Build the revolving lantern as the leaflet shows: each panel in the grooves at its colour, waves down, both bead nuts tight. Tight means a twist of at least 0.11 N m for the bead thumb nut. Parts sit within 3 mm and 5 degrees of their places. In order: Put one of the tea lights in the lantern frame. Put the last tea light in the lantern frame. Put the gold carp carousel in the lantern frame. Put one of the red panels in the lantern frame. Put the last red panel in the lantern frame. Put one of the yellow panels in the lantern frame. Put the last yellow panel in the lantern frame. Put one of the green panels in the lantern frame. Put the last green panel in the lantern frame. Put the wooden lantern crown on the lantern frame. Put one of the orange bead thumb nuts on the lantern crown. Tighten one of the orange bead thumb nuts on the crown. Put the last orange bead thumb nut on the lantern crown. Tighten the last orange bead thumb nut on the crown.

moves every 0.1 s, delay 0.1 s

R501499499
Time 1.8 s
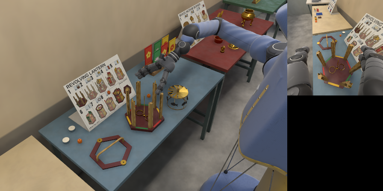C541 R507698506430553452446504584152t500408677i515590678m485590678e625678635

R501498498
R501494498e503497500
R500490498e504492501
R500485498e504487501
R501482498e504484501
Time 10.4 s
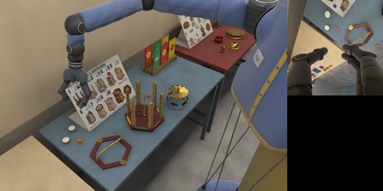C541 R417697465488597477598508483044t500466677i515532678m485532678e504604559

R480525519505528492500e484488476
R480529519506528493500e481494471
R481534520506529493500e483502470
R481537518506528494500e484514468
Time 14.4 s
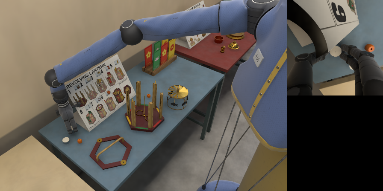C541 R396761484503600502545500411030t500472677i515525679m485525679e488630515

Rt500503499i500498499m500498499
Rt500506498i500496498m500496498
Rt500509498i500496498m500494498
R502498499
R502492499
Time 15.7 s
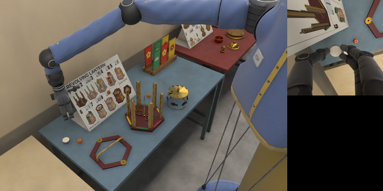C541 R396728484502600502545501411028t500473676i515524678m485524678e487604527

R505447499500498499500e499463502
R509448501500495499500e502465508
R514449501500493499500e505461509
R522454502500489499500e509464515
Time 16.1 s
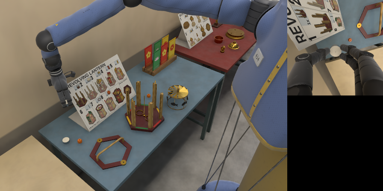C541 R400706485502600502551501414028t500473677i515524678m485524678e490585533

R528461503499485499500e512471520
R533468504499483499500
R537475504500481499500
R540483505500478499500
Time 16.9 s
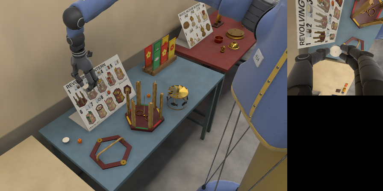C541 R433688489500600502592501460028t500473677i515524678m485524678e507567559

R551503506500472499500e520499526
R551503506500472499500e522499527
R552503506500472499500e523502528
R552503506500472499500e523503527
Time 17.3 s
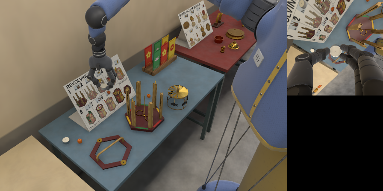C541 R455690493499600502600501502028t500473677i515524678m485524678e517566572

R552503506500472499500e523501525
R551503506500472499500e522502522
R551503506500473499500e523505523
R551503506500473499500e525514526
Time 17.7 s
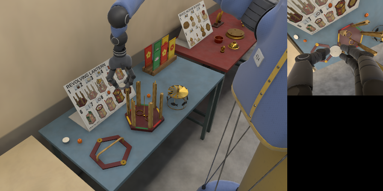C541 R477692496498600502590501544028t500473677i515524678m485524678e527567582

R552503506501472500500e525516525
R551504506501472500500e525511523
R549505506501474499500e523509520
R542511505501478499500e517511514
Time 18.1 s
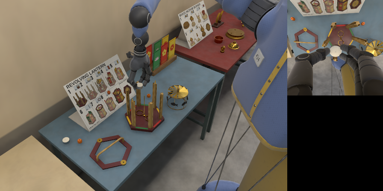C541 R500694499496600502563501577028t500473677i515524678m485524678e538571592

R532519503501483499500
R519522501500490499500
R508520500500496499500
R502514500
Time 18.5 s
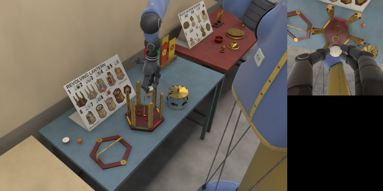C541 R509704500497600502549500587028t500473677i515524678m485524678e539577593

R501508499
R502505499
R502502499
R501500499
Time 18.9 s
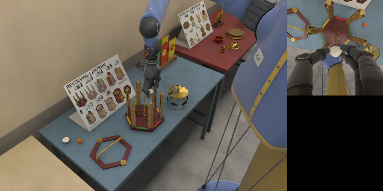C541 R509707501497600502549499587028t500473677i515524678m485524678e538579593

hold
hold
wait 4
R500507500500500501500
R498518501e500509501
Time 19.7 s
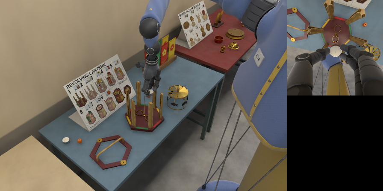C541 R508707501497600502549500587028t500473677i515524678m485524678e538580593

R498530502e497513500
R499539501500499501500e494520497
R501544500e492524496
R501546500e492527496
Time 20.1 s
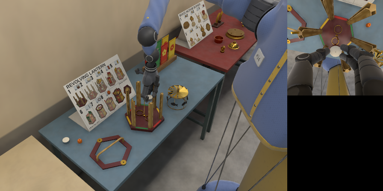C541 R507723501496600502548500588028t500473677i515524678m485524678e533587590

R501547500e493526496
R502547500e496530497
R501540499e502533502
R501534500e509538505
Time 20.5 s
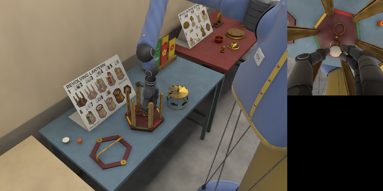C541 R507744501497600503548499588028t500473677i515524678m485524678e530600587

R501523501e511529506
R502515500e509520505
R501509499
R502508499
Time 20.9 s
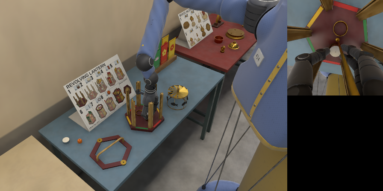C541 R507754502496600502548500588028t500473677i515524678m485524678e532609588

R501503499
R501501499
hold
hold
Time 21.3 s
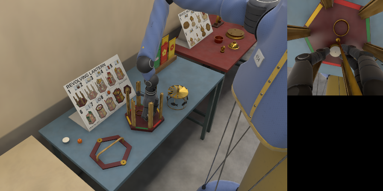C541 R507756501496600502548500588028t500473677i515524678m485524678e532610588

Rt500506498i500496499m500495499
Rt500502500i500499500m500498500
Rt500499500i500501500m500501500
Rt500498500i500502500m500502500
Rt500497500i500503500m500504500
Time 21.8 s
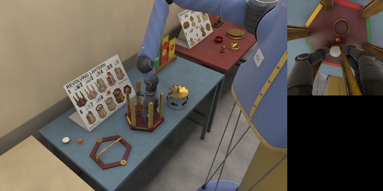C541 R507756502496600502548500588032t500471677i515525678m485526678e532610588

Ri500503500
Rt500498500
Rt500499500i500502500m500502500
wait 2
R501492499i500501500
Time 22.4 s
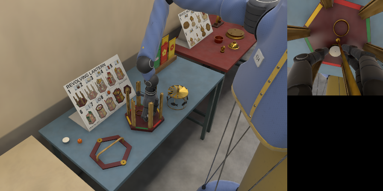C541 R507756502496600502548500588037t500469677i515529678m485529678e532610588

R501484499
R501473499
R501464499
R501455499e510479509
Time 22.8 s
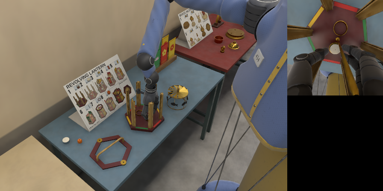C541 R507747502496600502548501588038t500469677i515529678m485530678e535605591

R501448499e510474509
R501445498e510474509
R501445498e510476508
R501445499e511476507
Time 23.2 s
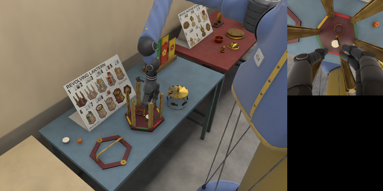C541 R508725501495600501548501588038t500469677i515529678m485530678e539593595

R500445498501501499500e509476505
R495446496500504499500e507476503
R486449494500507499500
R473460489500514499500
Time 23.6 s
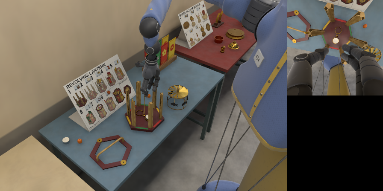C541 R506701501495600501552502585038t500469677i515529678m485530678e542582596

R461474485500521499500e478484482
R452487482500525499500e471478476
R450498482499526500500t500499500i500501500m500501500e471483474
R450502482499526500500e471494474
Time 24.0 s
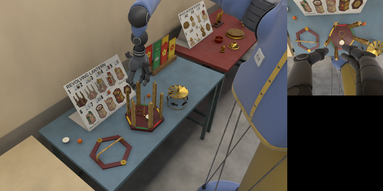C541 R487692495497600502577501564038t500469677i515529678m485530678e529574585

R451504483499526500500e472502475
R451505483499526501500e473504474
R451505483499526501500i500501500e473505472
R450504482499526501500e474507472
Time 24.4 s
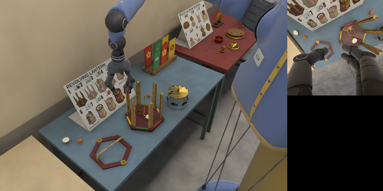C541 R465695487499600501596501529040t500468677i515530678m485531678e516574572

R450505482500527501500e474508471
R451505483500527501500e475509470
R451505483500526502500t500499500i500501500m500501500
R452508483500526502500
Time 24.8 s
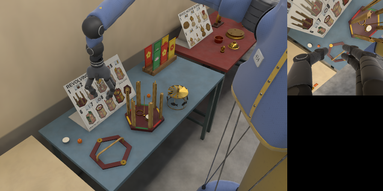C541 R442698480500600501599501488040t500468677i515531678m485531678e504577558

R452510483499526501500
R453514483499525501500e477517464
R454519484500524501500t500499500m500501500
R457524485500523501500
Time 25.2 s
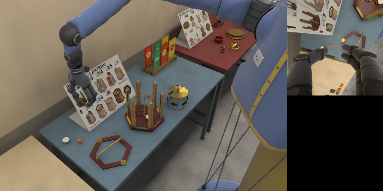C541 R420703472500600500587500450042t500467677i515532678m485531678e493584541

R460530486500522502500
R465536488501519502500
R470541489500516501500
R475545490500513502500
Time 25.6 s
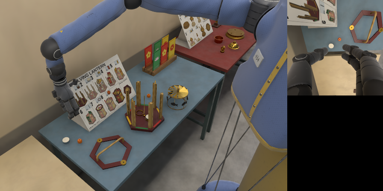C541 R403718466501600500567499426043t500466677i515532678m485532678e486598524

R481548493501511502500i500501500e492536464
R487549495501508502500
R492547497500505502500
R496540499
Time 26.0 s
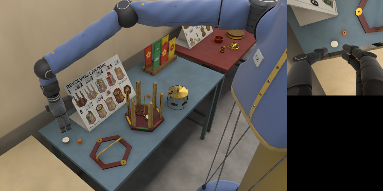C541 R394739463501600500555499416043t500466677i515532678m485532678e483612510

R499530500500501501500
R501520500
R502511500
R502506500
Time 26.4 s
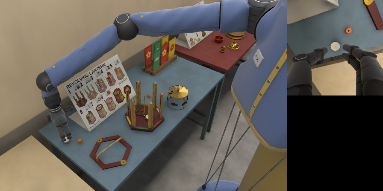C541 R393752463501600499553499415043t500466677i515532678m485532678e483619506

R502504500
hold
R501499499
hold
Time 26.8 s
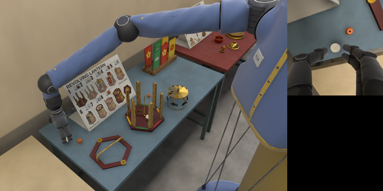C541 R393754463500600499553500415043t500466677i515532678m485532678e483621505

hold
hold
R501504499501500500500
R501509499502500499500
R501512499502500498500
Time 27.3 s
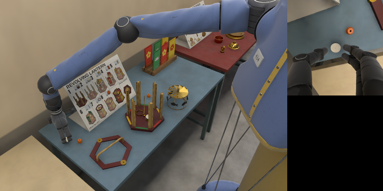C541 R393756463501600501553500415043t500466677i515532678m485532678e483622502

R500512499
R502511499501500499500
R502507501
hold
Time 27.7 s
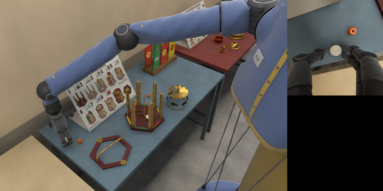C541 R392761463503600502553500415043t500466677i515533678m485532678e483627496

R502499500
Rt500505500i500495500m500495500
R502499499t500506500m500494500
Rt500506500i500495500
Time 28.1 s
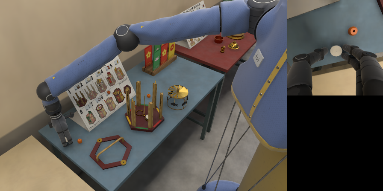C541 R392762463503600502553500415037t500470677i515529678m485529678e483627495

Rt500506500i500495500m500494500
Rt500506500i500495500m500494500
Rt500501500i500499500m500494500
Rt500503499i500498499m500498499
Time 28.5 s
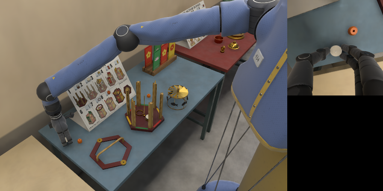C541 R392762463503600502553500415030t500473678i515527679m485525679e483627495

Rt500506497i500496498m500496498
Rt500510496i500494498m500495497
Rm500494498
R502496499i500493498m500493498
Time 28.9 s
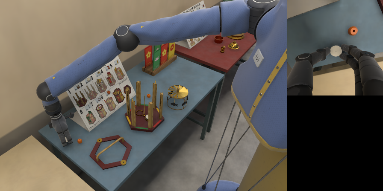C541 R392762463503600502553500415029t500475676i515527678m485525678e483627495

R502488499t500508498
R502478500
R503465500
R505455500500501500500e498472516
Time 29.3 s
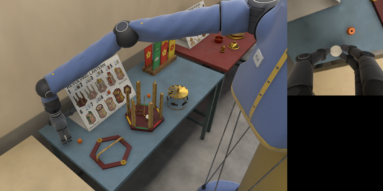C541 R393753463502600502553501415029t500474677i515526678m485525678e483621501

R509449503500503500500
R515447506500504499500
R521450509500506499500
R527454511500508499500e507469534
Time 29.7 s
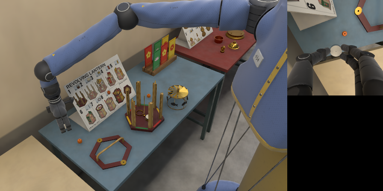C541 R398731466501600502548501412029t500474677i515526678m485525678e484606518

R533460515500509499500e511467537
R538465518499511499500
R543472520499513499500
R545478521500514498500e518476539
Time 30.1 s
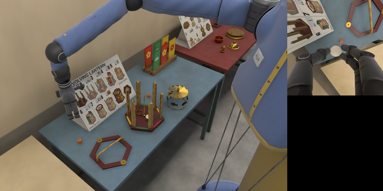C541 R414716474501600501533501405029t500474677i515526678m485525678e492594539

R547483522500514498500e520477538
R548485522500514499500e524491542
R549487523499514498500e526490541
R548487522499514498500e525485535
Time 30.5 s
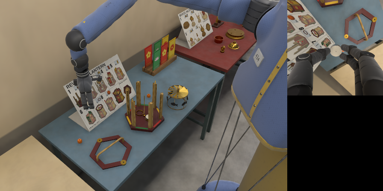C541 R435710484501600501512501401029t500474677i515526678m485525678e503585558

R549487523500515498500e527489535
R548487523500515499500e530495537
R549488523500514499500e532500537
R548487523500514498500e533502536
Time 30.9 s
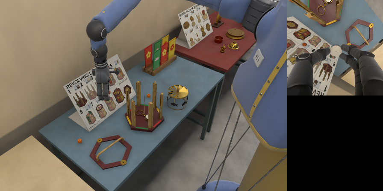C541 R456704494501600500490500401029t500474677i515526678m485525678e517581575

R548487522500515498500e534502534
R548488522500515499500e537501534
R549488522500514499500e540502534
R548488522500514498500e539504530
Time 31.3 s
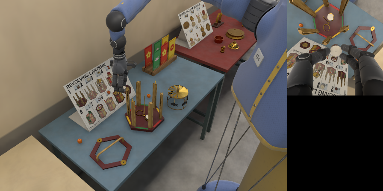C541 R477699505501600499468500405029t500474677i515526678m485525678e534582590

R545498521500513498500e537507527
R538508518500511499500
R525515512500508499500
R513517505
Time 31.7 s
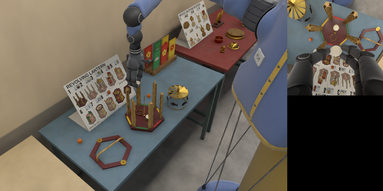C541 R493702513501600498453499412029t500474677i515526678m485525678e547585600

R505514501500501499500
R502509499
R502505499
R502502499
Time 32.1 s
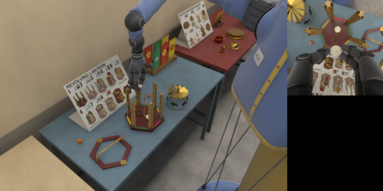C541 R494707513503600498452500412029t500474677i515526678m485525678e547588600

hold
hold
hold
hold
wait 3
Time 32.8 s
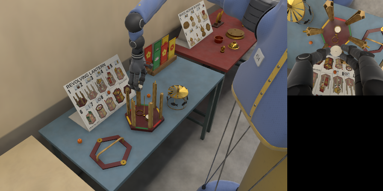C541 R494708513502600498452500412029t500474677i515526678m485525678e547588600

R501507500
R501518501
R501530500
R501539500500501500500e492512495
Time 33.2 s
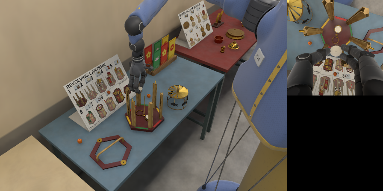C541 R494716514503600498452500412029t500474677i515526678m485525678e546591599

R501545500
R501546500
R503546500
R502545500
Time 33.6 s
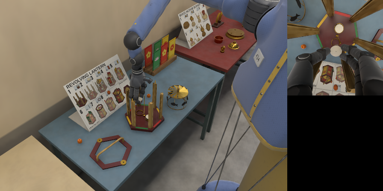C541 R494737514504600499451500413029t500474677i515526678m485525678e540599596

R501540499e491516493
R501533499
R502522499
R502514500
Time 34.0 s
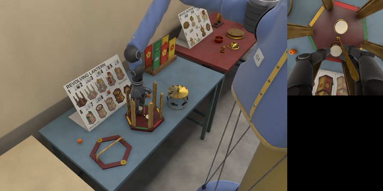C541 R494752514503600498451500413029t500474677i515526678m485525678e536605592

R501509500
R501507500
R501504499
hold
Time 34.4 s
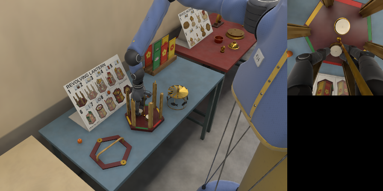C541 R494756514503600498451500413028t500474677i515526677m485525678e536607592

hold
R501499499
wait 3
Rt500507498i500496500m500495499
Rt500503499i500498500m500498499
Rt500499500i500501500m500501500
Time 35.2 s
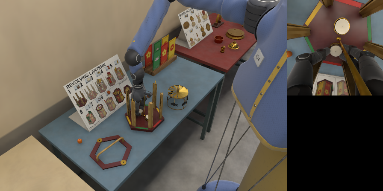C541 R494756514503600498451499413029t500474677i515526678m485525678e536607592

Rt500498500i500502500m500502500
Rt500497500i500504500m500503500
Rm500503500
hold
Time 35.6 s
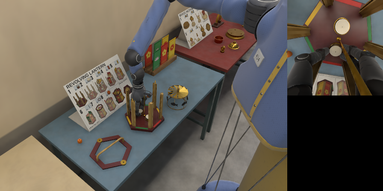C541 R494756514503600498451500413035t500471677i515529677m485527678e536607592

Rt500498500i500501500m500502500
hold
Ri500500501
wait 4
R501498500
hold
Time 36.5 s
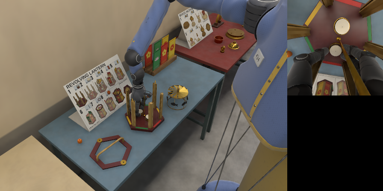C541 R494756514503600498451500413038t500469677i515530678m485529678e536607592

hold
R501493499
R501485499
R501474499
